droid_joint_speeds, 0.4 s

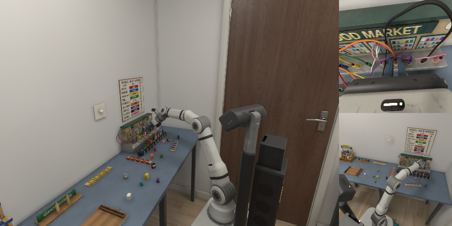R joints 17 24 73 31 47 -46, 758 -120 112, 69 19 -69, 26 -97 -1, 11. Torso joints 148. Base. Camera -205 836 622, 59 -76 -27, -79 -61 -1

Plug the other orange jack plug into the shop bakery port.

[0.00, -0.01, 0.06, 0.02, -0.04, -0.04, 1.00, 0.000, 0.000, 0.000, 0.000]
